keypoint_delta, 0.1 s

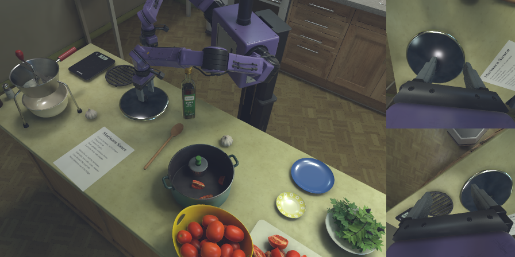R -210 954 1346, 0 100 0, 51 0 -86, 94. L -211 976 1073, 1 100 0, -51 1 -86, 65. Base. Camera 1116, 0 75 66, 100 -1 0

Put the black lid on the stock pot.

R500500499501500501501500501 L500500500501500499501500499 B500500449
